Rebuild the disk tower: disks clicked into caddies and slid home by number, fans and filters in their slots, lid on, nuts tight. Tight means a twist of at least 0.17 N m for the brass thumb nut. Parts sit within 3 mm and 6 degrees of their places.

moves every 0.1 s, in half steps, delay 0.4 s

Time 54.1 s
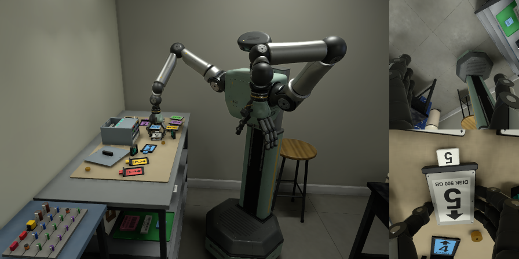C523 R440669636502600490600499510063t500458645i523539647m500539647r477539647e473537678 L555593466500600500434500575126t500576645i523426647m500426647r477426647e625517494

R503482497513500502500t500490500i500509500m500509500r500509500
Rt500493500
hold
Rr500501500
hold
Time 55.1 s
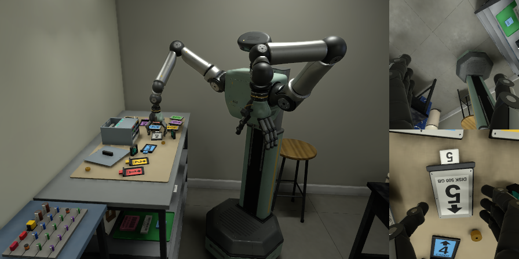C523 R440666636500600499600500510084t500449645i523550647m500550647r477550647e472534672 L555593466500600500434500575126t500576645i523426647m500426647r477426647e625517494

Ri500488500m500488500r500488500
Rt500504500i500488500m500488500r500488500
R502504508t500506500i500495500m500495500r500495500
R500510515502500499500t500504500i500495500m500495500r500495500
R501516510t500505500i500497500m500497500r500497500
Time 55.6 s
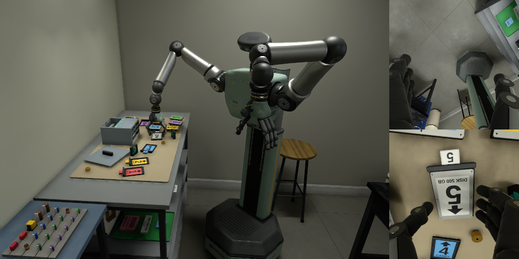C523 R440666636500600499600500510066t500458645i523542647m500542647r477542647e472534672 L555593466500600500434500575126t500576645i523426647m500426647r477426647e625517494

R501520504t500505500r500499500
R501526504
R499534504t500505500
R499534504
hold
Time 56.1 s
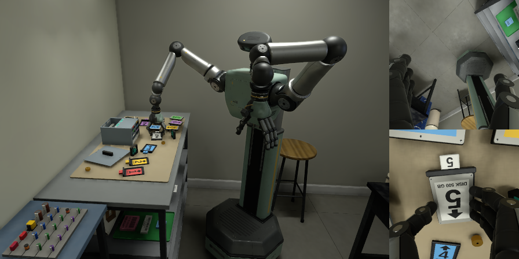C523 R440668637501600500600499510051t500463645i523532646m500532646r477533647e471535672 L555593465500600500434500575126t500576645i523426647m500426647r477426647e625517494

Rt500503499i500500501m500500501r500499500
Rt500509498i500496500m500497500r500495499
R500530506t500512497i500495500m500495500r500494499
R500512506t500505499i500500501m500501501r500499500
R499494511t500491501i500511502m500511502r500510501
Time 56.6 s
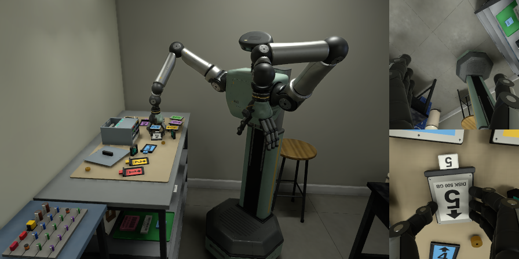C523 R440668637502600501599497510049t500464645i523531645m500531645r477532646e470536671 L556593465500600500434500575126t500576645i523426647m500426647r477426647e625517494

R497478532499504503500t500481501i500518501m500518501r500518500e522480523
R498468555498508501500t500480501i500518501m500518501r500518500e531476532
R501474556498508501500m500511500r500512500
R502486547500508500500r500505500
R500494527
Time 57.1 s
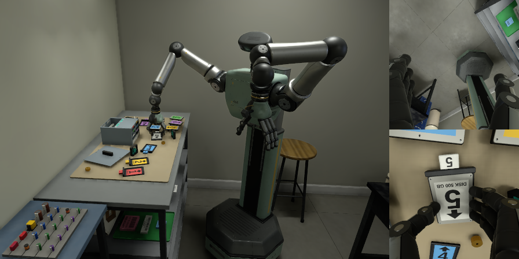C523 R439668638502600501599498510047t500468644i523533646m500533646r477533647e471536672 L555594465500600500434500575126t500576645i523426647m500426647r477426647e625517494

R499500509
hold
hold
hold
hold
